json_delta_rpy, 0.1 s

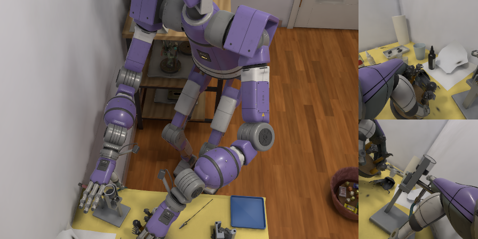R 650 -26 724, 46 17 -87, 84 23 49, 96, tips 47 -31 111, 27 148 90, 4 153 102, -18 145 97. L 664 163 747, 11 -45 -89, -98 -19 -3, 62, tips 16 -9 124, 21 -85 125, 4 -86 125, -13 -97 121. Base. Camera 1001 507 1827, -54 -35 -76, -54 84 0

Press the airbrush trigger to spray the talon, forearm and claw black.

{"left": {"position": {"x": 0.1, "y": 0.0, "z": 0.9}, "rotation": {"roll": 0.0, "pitch": -0.3, "yaw": 0.4}, "grip": 0.48}}
